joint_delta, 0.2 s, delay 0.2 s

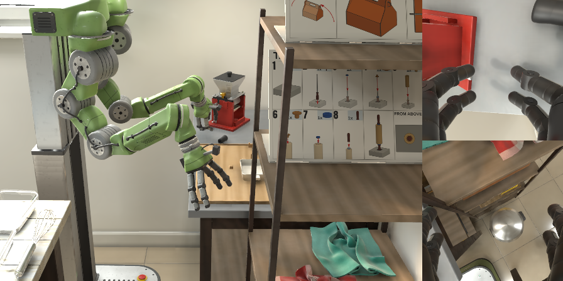R joints 29 -36 69 90 142 115 -130, 453 -403 136, 44 -24 -87, -45 -89 2, 126, tips 18 -74 147, 18 74 147, -18 74 147, -18 -74 147. L joints 10 -32 51 94 9 -109 86, 439 371 58, 27 49 -83, -32 -76 -56, 42, tips 18 29 147, 18 -29 146, -18 -29 146, -18 29 146. Torso joints 746. Base. Camera 439 -1691 869, 0 92 -40, 100 0 2

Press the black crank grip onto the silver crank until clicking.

Rt500500500i500500500m500500500r500500500 L509527518471560444216500t500500500i500500500m500500500r500500500 B500500500
